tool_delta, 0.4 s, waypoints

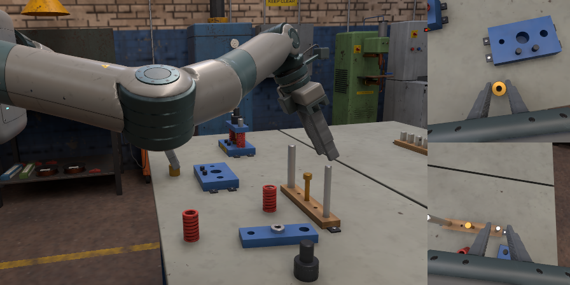R 242 222 795, 44 89 10, 22 0 -98, 38. L -139 358 1181, 35 93 6, 17 0 -99, 35. Base. Camera 398, -1 24 97, 100 3 0

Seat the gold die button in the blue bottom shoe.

R500500500 L520507478499501502490 B500500500
